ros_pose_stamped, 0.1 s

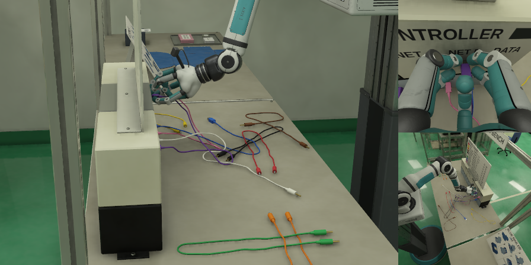R 753 178 176, 89 -18 -43, -44 -61 -66, 24, tips 0 -19 146, 19 -6 147, 12 16 147, 13 -17 93, -22 -9 142. Base. Camera 843 1965 716, -12 -93 -35, -99 12 0
pose: {position: {x: 0.7528, y: 0.1776, z: 0.1765}, orientation: {x: -0.738, y: 0.412, z: -0.509, w: 0.162}}
gripper: {position: 0.0243}
thumb: {thumb_x: 0.0000, thumb_y: -0.0193, thumb_z: 0.1461}
index: {index_x: 0.0190, index_y: -0.0065, index_z: 0.1469}
middle: {middle_x: 0.0123, middle_y: 0.0155, middle_z: 0.1475}
ring: {ring_x: 0.0127, ring_y: -0.0171, ring_z: 0.0934}
little: {little_x: -0.0216, little_y: -0.0087, little_z: 0.1420}
base: {forward: 0.0000, left: 0.0000, turn_left: 0.000}

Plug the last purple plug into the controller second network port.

pose: {position: {x: 0.7490, y: 0.1756, z: 0.1764}, orientation: {x: -0.754, y: 0.413, z: -0.482, w: 0.167}}
gripper: {position: 0.0255}
thumb: {thumb_x: 0.0000, thumb_y: -0.0218, thumb_z: 0.1469}
index: {index_x: 0.0189, index_y: -0.0065, index_z: 0.1469}
middle: {middle_x: 0.0121, middle_y: 0.0154, middle_z: 0.1473}
ring: {ring_x: 0.0125, ring_y: -0.0173, ring_z: 0.0937}
little: {little_x: -0.0218, little_y: -0.0087, little_z: 0.1420}
